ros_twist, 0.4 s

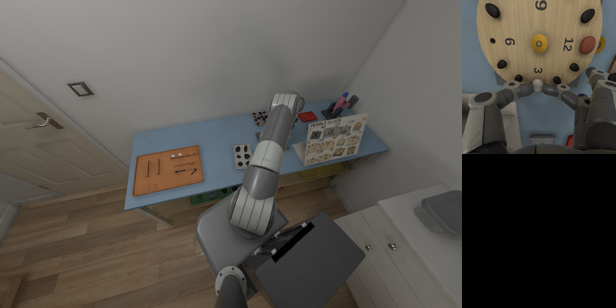R 410 -623 57, 0 0 -100, 93 -37 0, 13, tips 0 -21 158, 30 96 176, 0 15 161, -30 95 176. Base. Head -34 57. Camera -2 117 939, 46 -31 -83, -56 -83 0

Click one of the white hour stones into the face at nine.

twist: {linear: {x: -0.002, y: 0.001, z: -0.014}, angular: {x: 0.00, y: 0.00, z: 0.00}}
gripper: {position: 0.000}
thumb: {thumb_x: 0.000, thumb_y: 0.000, thumb_z: 0.000}
index: {index_x: 0.000, index_y: -0.002, index_z: 0.000}
middle: {middle_x: 0.000, middle_y: -0.003, middle_z: -0.003}
ring: {ring_x: 0.000, ring_y: 0.000, ring_z: 0.000}
cmd_vel: {linear: {x: 0.000, y: 0.000}, angular: {z: 0.000}}
head: {pan: 0.00, tilt: 0.00}
